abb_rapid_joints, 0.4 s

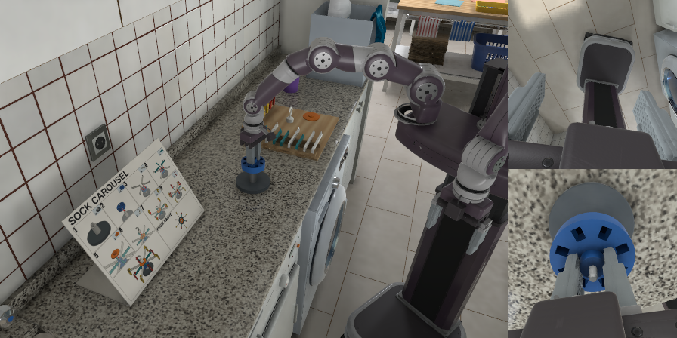R joints 45 67 6 64 0 43 29, 430 -554 118, 0 1 -100, -96 -28 0, 25. L joints -6 14 17 117 0 32 6, 383 156 280, 0 0 -100, 0 -100 0, 94. Torso joints 919. Base. Camera 1162 421 971, -48 -64 -59, -80 60 0
T_ROB_R: MoveAbsJ [44.7,67.1,6.1,63.7,0.4,43.2,28.6], vmax, fine, tool0;
T_ROB_R: g_MoveTo 24.6;
T_ROB_L: MoveAbsJ [-5.6,13.7,17.5,116.7,0.0,32.1,5.6], vmax, fine, tool0;
T_ROB_L: g_MoveTo 94.0;
Set_torso [919.1];
Set_base [0.0,0.0,0.0];

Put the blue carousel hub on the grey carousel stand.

T_ROB_R: MoveAbsJ [44.8,68.0,6.1,63.0,0.4,43.0,28.6], vmax, fine, tool0;
T_ROB_R: g_MoveTo 0.0;
